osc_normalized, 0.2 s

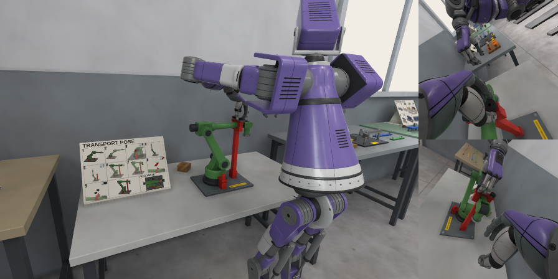R 459 -224 394, -1 -4 -100, 41 91 -4, 41, tips 15 19 124, 24 75 125, 6 75 126, -10 40 66. L 443 6 392, 0 0 -100, -18 98 0, 27, tips 14 -26 124, 24 -69 125, 6 -68 125, -10 -43 56. Base. Camera -557 675 614, 86 -41 -29, -42 -91 4

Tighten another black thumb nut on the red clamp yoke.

[0.000, 0.000, 0.000, 0.000, 0.000, 0.000, 0.14, 0.000, 0.000, 0.000, 0.000, 0.000, 0.000, 0.000, 0.000, 0.000, 0.000, 0.000, 0.000, -0.001, -0.001, 0.003, 0.008, 0.000, 0.429, 0.36, 0.000, 0.006, 0.000, 0.000, 0.008, 0.000, 0.000, 0.000, 0.000, 0.000, 0.004, 0.011, 0.000, 0.000, 0.000]
